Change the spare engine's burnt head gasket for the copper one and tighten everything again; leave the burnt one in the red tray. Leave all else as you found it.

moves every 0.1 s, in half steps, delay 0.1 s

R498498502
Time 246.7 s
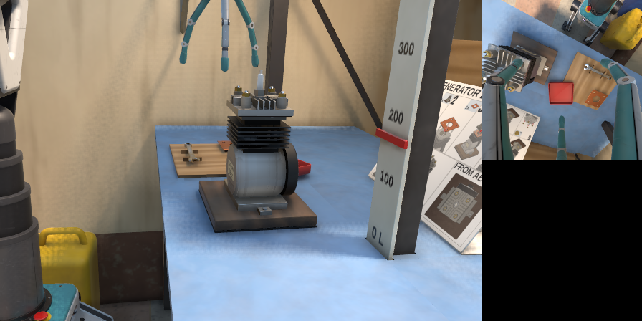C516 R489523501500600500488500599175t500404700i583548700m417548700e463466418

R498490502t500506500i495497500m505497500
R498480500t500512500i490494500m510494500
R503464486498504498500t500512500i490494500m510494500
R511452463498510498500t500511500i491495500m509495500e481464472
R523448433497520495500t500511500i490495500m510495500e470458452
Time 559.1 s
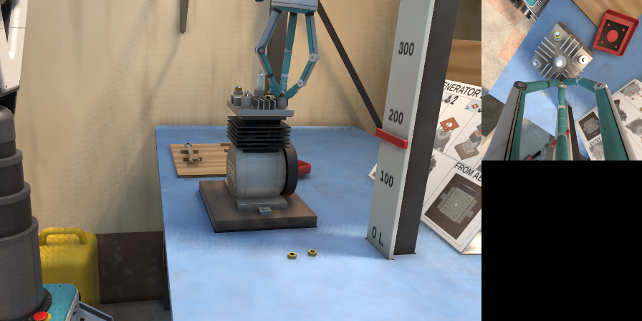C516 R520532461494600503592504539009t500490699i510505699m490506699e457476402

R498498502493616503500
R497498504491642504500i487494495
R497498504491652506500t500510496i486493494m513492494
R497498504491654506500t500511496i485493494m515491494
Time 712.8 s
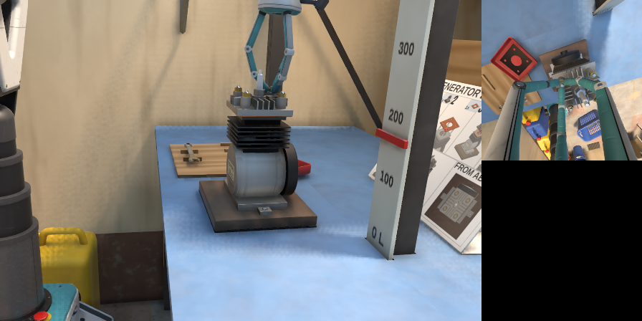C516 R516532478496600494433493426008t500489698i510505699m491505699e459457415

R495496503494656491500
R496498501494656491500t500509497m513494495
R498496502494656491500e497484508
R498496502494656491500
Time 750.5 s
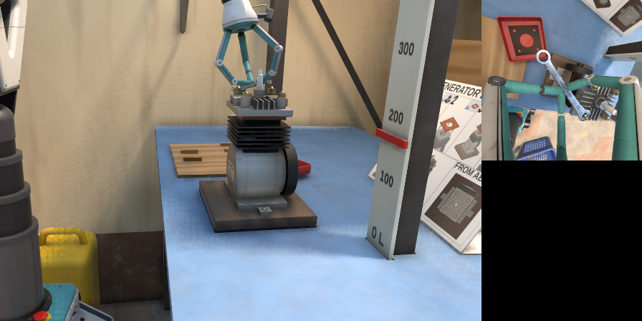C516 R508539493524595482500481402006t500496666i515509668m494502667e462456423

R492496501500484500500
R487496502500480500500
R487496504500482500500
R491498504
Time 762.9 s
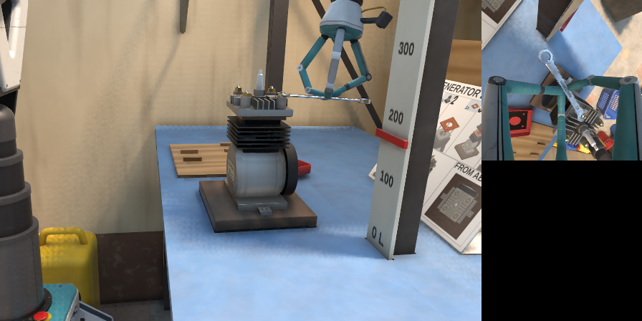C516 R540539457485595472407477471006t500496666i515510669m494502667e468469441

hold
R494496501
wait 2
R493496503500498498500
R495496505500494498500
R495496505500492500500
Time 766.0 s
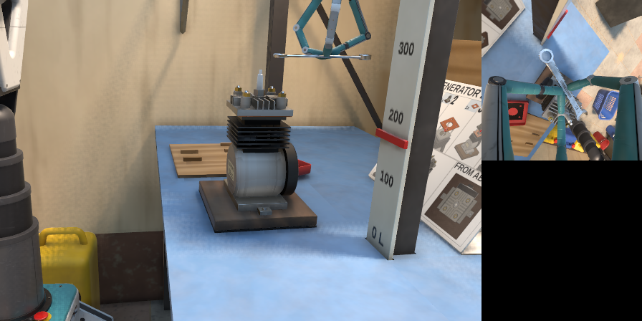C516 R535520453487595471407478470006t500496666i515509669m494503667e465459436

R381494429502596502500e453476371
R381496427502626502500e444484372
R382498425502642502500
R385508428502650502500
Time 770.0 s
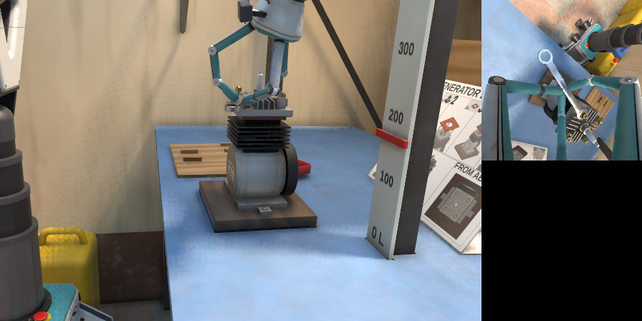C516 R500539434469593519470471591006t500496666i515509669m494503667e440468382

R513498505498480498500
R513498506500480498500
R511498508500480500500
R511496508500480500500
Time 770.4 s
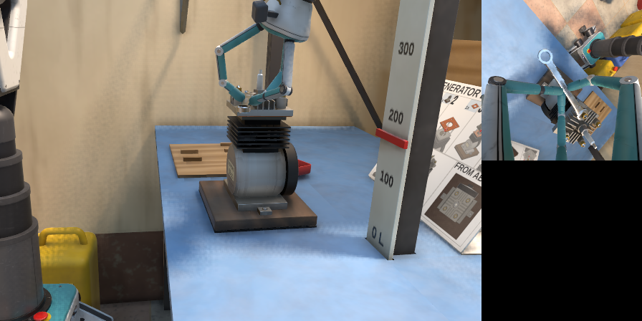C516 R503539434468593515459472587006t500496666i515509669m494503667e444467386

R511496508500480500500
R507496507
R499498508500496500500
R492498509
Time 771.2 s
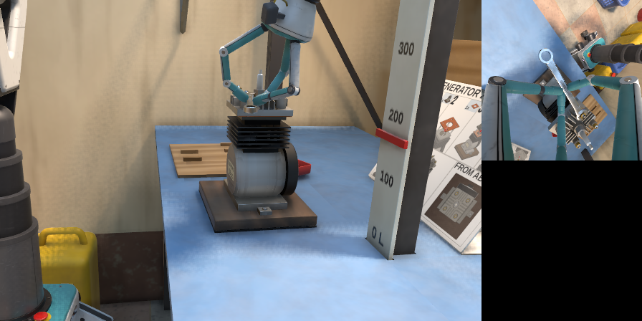C516 R504539436467593513452472583006t500496666i515509669m494502667e446467389

hold
R497498504
hold
hold
R489496502500510500500
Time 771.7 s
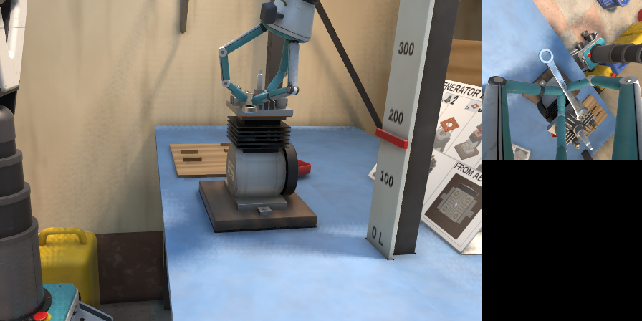C516 R503539436467594512452472583006t500496666i515509669m494502667e446467389

R480496500500524500500
R467496500500540498500
R457496502500554498500
R448496507500564498500e436504437
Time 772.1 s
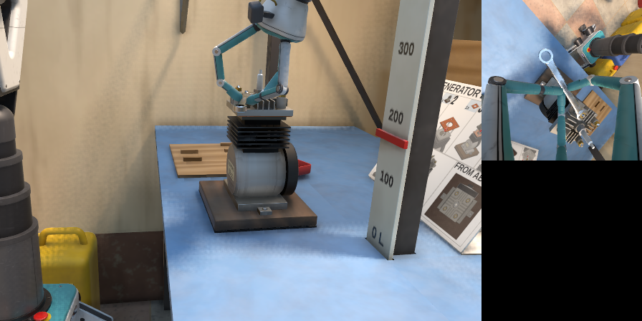C516 R501539437469594517464472589006t500496666i515509669m494502667e443468386

R445496512500570500500
R444496518500574500500
R447496523500574500500
R450496527500572498500
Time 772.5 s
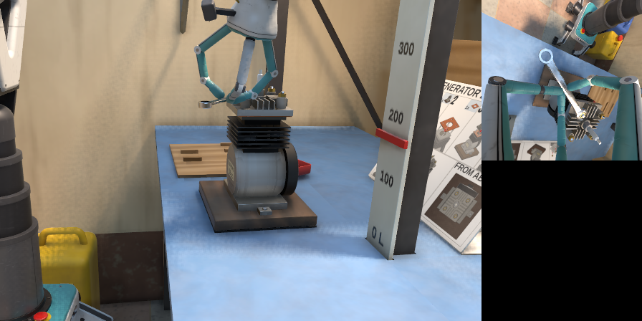C516 R493539439479594527501473596006t500496666i515509668m494502667e433468375

R454496530500568500500
R460496531500562500500
R466496530500554500500
R472496529500548500500
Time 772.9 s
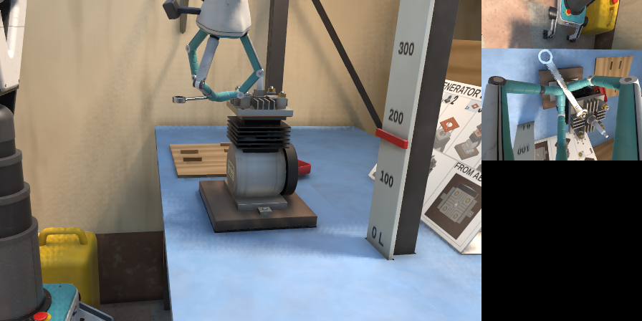C516 R487539444492594533539473588006t500496666i515509668m494502667e421471367

R477498526500542500500
R479496525500534500500
R484496521500528500500
R487496518500520500500
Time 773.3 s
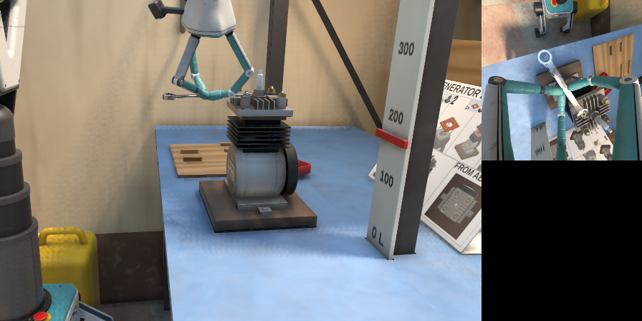C516 R485539447498594534556473579006t500496666i515509668m494503667e418471365

R489498514498514500500
R492498511498508500500
hold
hold
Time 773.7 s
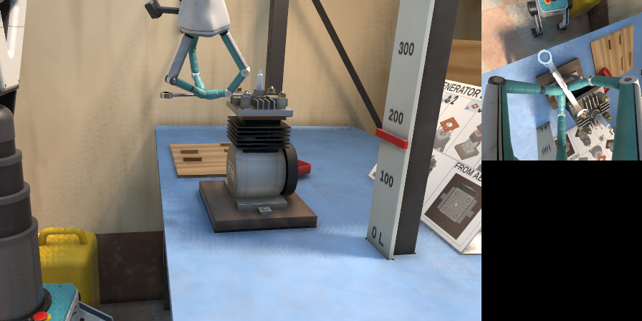C516 R484539449501594534562473574006t500496666i515509668m494503667e417472365

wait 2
R495498503500496500500
R498498500502492500500
R501498496502488500500
R503498494502484500500
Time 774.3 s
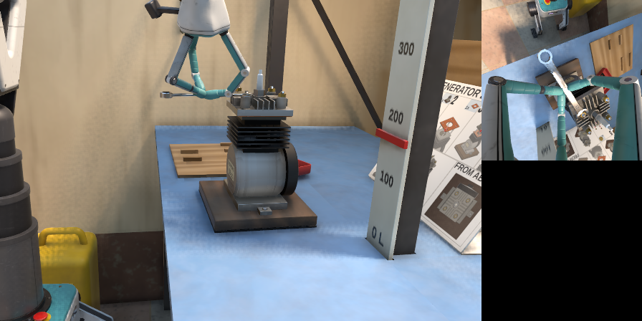C516 R484539449500594534561473574006t500496666i515509668m494503667e417472365

R501498494500486500500
R499498494
R495498493
R493496495
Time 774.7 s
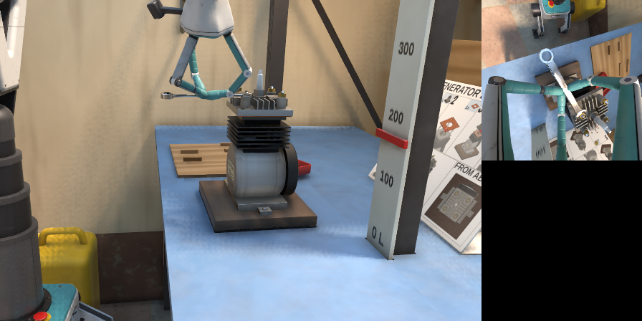C516 R484539448497594535556472578006t500496666i515510669m494503667e418472365

R491496494
R491496494
R489496494
R489494494
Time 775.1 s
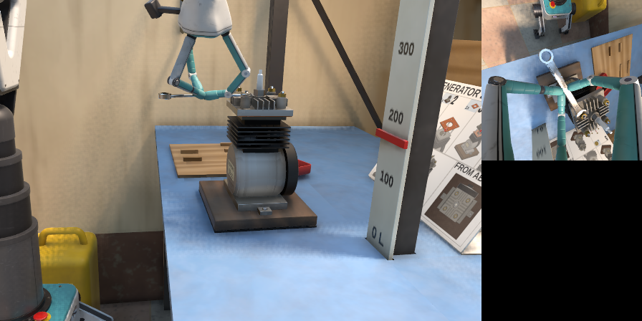C516 R483539446497594535555473579006t500496666i515509669m494503667e417472365

R489494494
R487494494
R489494494
hold
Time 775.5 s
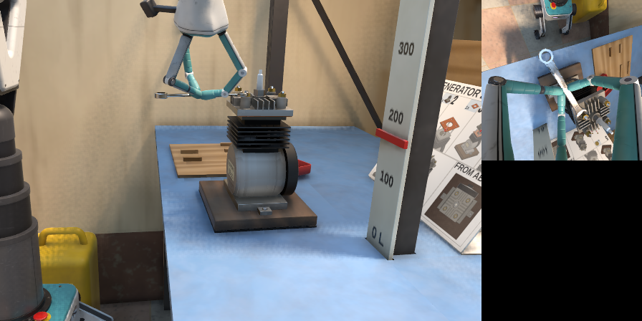C516 R482539445497594535555473579006t500496666i515510669m494502667e415473364

hold
hold
R501494496500492500500
R506492489502482500500
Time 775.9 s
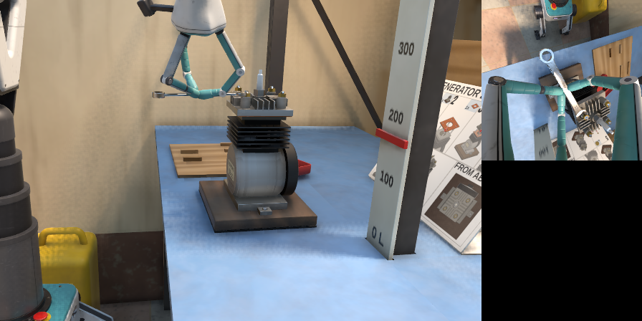C516 R481538444497594535555473579006t500496666i515510669m494502667e414473363

R514490480502470500500e513490508
R523490474502460500500
R532490469500450500500
R539494466500442500500
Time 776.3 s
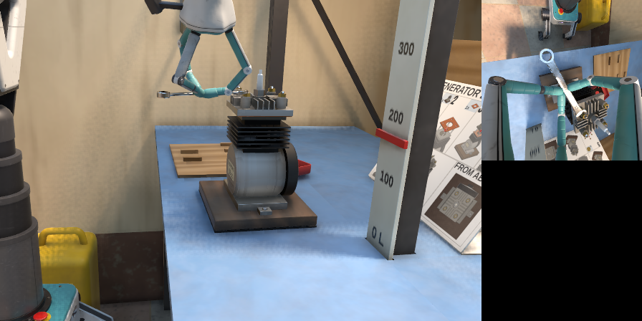C516 R483537441491593535541472587006t500496666i515510669m494502667e416472364

R545496468500436500500
R548498472500436500500
R546498480500438500500
R543500486498446500500
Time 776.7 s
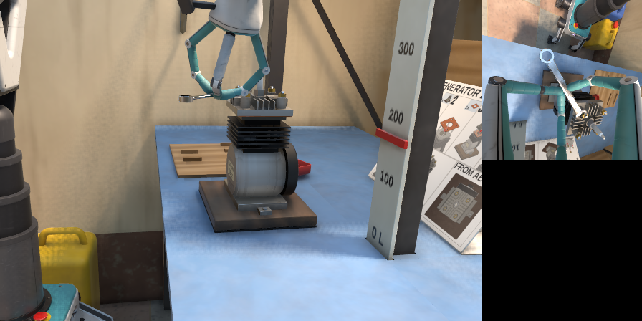C516 R490537435479593530509471595006t500496666i515510669m494502667e425470370

R536500490498456500500
R527502495498466498500
hold
hold
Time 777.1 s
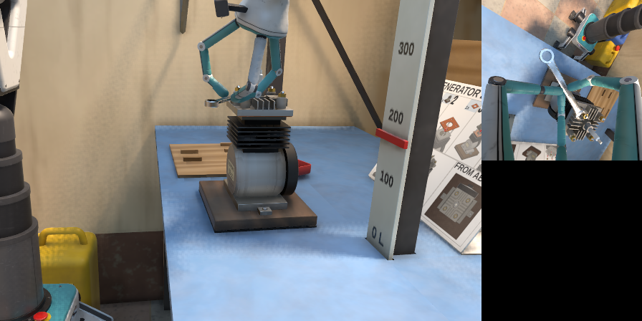C516 R496538433473593524486472595006t500496666i515510669m494502667e434469377

hold
R498496502500498500500
hold
hold
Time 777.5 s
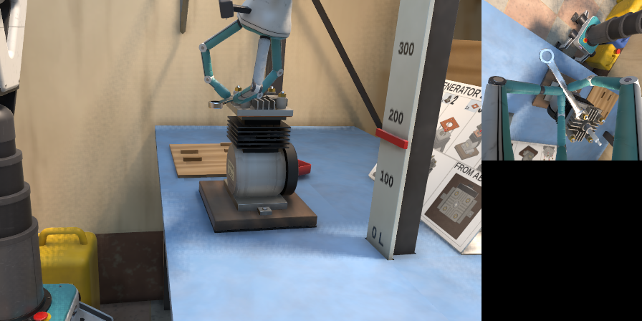C516 R496538432472593523483472594006t500496666i515510669m494502667e435469377

R498498502
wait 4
R497498504
R495500505502500498500
R495500507
R497500508
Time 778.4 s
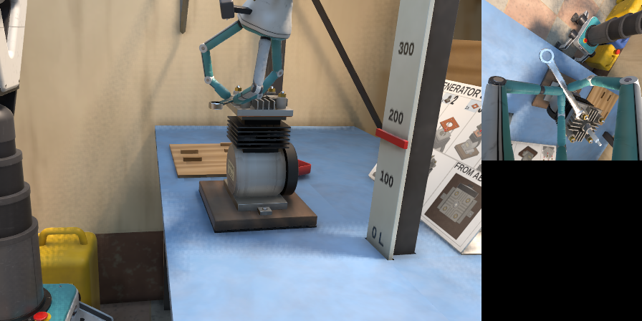C516 R496538433472593523483472594006t500496666i515510669m494502667e435469378

R499498508
R501498508
R501498506
R503498505500498500500
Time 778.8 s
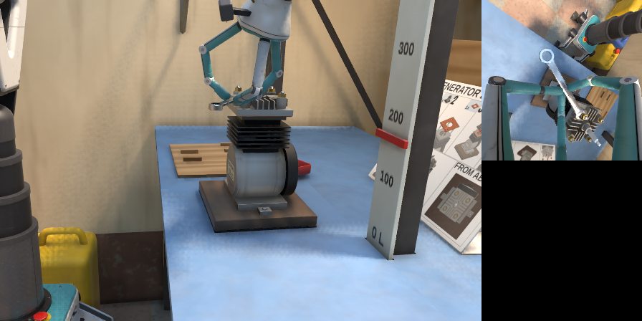C516 R496538434473593524482471594006t500496666i515509669m494502667e435469378

R506498503500494500500
R510496502500488500500
R512496502500484500500
R514496503500482498500
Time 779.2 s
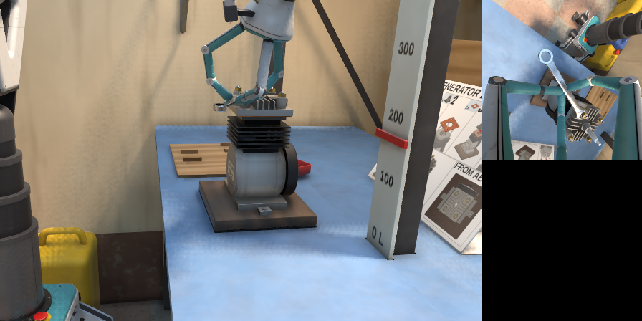C516 R497539434472593523480471593006t500496666i515509669m494503667e437469379

R514498503498480498500
R514498503498480500500
R513498505498480500500
R511496506500482500500e520492524
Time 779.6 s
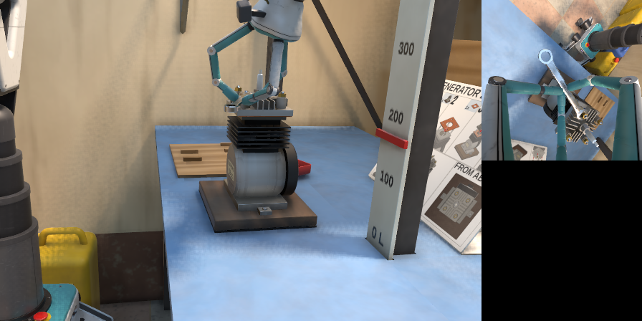C516 R500539433469593519468471590006t500496666i515509669m494503667e441468383

R509496506500484500500
R507496507500486500500
hold
R501498508500494500500
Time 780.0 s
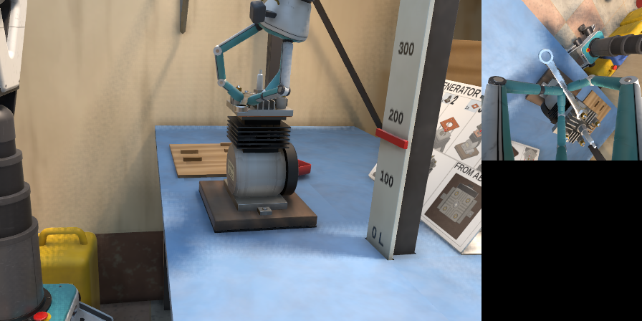C516 R502539434468593517461471587006t500496666i515509669m494503667e443467386

R496498509
R494498511
R494498513
R494498511
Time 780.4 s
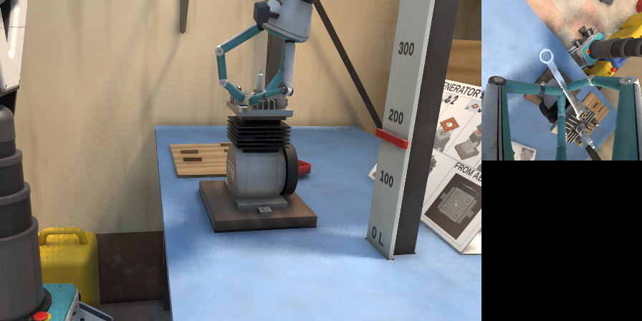C516 R502539435467593516459471586006t500496666i515509669m494503667e444467386

hold
hold
hold
hold
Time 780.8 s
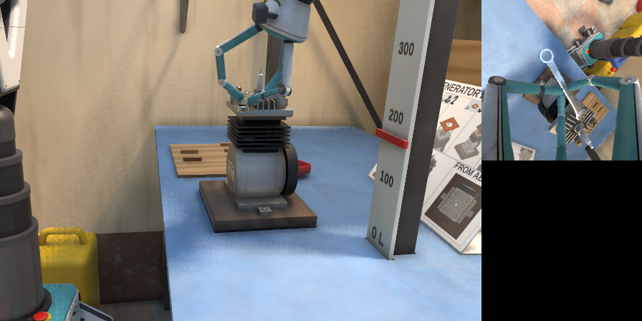C516 R502539436467593516459471586006t500496666i515509669m494502667e444467387

R489496502500510498500
R482496501500520498500
R469496502499536496500
R461496503499546496500
R456496506498552498500
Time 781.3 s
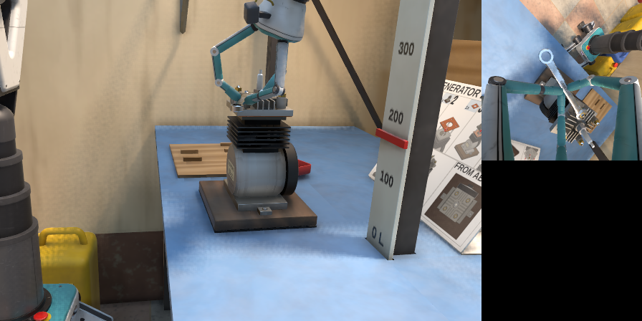C516 R500539436470594519466471590006t500496666i515509668m494502667e441467383

R456496508500550498500
R459496511500544498500
R463496512500538498500
R467496512500532498500
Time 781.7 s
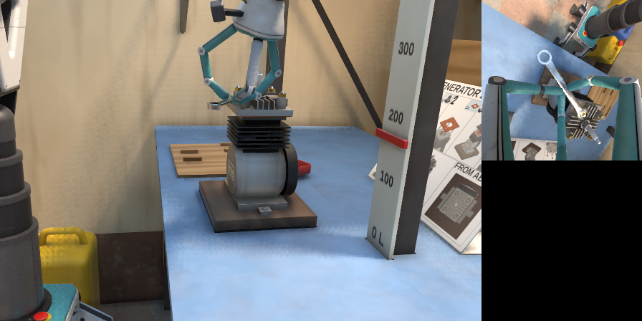C516 R495539438477594525491472596006t500496666i515509668m494502667e433469376

R472496511500528500500
R478496510500520500500
R480496509500514500500
hold
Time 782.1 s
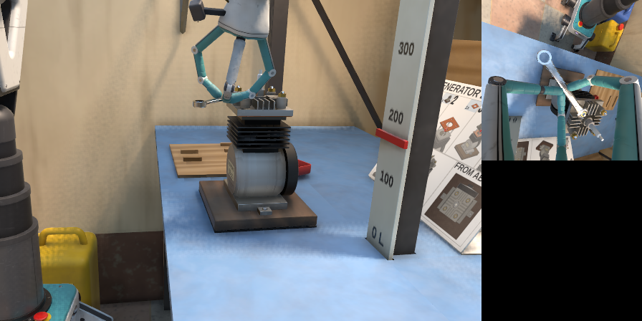C516 R493539439482594529507472596006t500496666i515509668m494502667e429469372

hold
hold
hold
hold
R487498506500504500500
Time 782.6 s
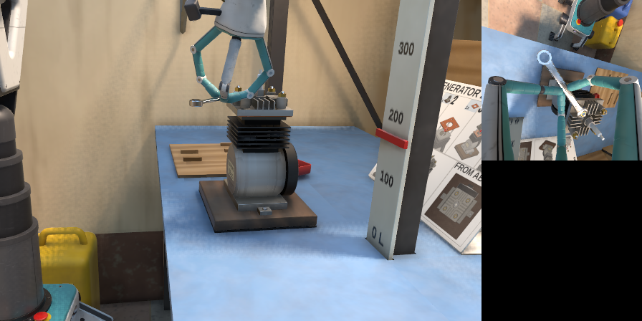C516 R492539439483594529510472595006t500496666i515509668m494502667e428470371

R484498507500508500500
R482498509500512498500
R480496511498514498500
R480496511498516498500
